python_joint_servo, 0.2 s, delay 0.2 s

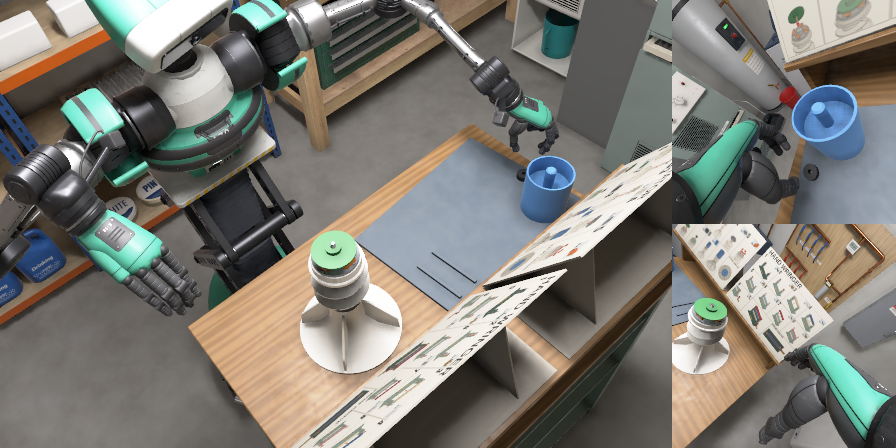R joints 103 63 -54 99 -90 98 -163, 472 -280 1275, 0 0 -100, 94 34 0, 96, tips 15 -12 123, 21 106 124, 4 106 125, -13 107 122, -28 104 102. L joints 121 80 -125 92 60 -62 66, 513 543 971, -1 1 -100, -71 -70 0, 40, tips 15 -19 124, 24 -75 125, 6 -75 125, -10 -40 66, -21 -39 60. Torso joints 283. Base. Camera 1040 -304 1964, -53 31 -79, 63 77 -12
right.servo_j([1.806, 1.095, -0.939, 1.724, -1.569, 1.702, -2.852])
right.gripper.move(0.096)
right.move_thumb(0.015, -0.012, 0.123)
right.move_index(0.021, 0.106, 0.124)
right.move_middle(0.004, 0.106, 0.125)
right.move_ring(-0.013, 0.107, 0.122)
right.move_little(-0.028, 0.104, 0.102)
left.servo_j([2.111, 1.405, -2.188, 1.606, 1.045, -1.083, 1.150])
left.gripper.move(0.040)
left.move_thumb(0.015, -0.019, 0.124)
left.move_index(0.024, -0.075, 0.125)
left.move_middle(0.006, -0.075, 0.125)
left.move_ring(-0.010, -0.040, 0.066)
left.move_little(-0.021, -0.039, 0.060)
torso.move(0.283)
base.move(0.000, 0.000, 0.000)

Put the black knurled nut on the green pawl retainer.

left.servo_j([2.012, 1.378, -2.210, 1.580, 1.002, -0.982, 1.231])
left.gripper.move(0.041)
left.move_middle(0.006, -0.074, 0.125)
left.move_ring(-0.010, -0.040, 0.067)
left.move_little(-0.022, -0.039, 0.059)
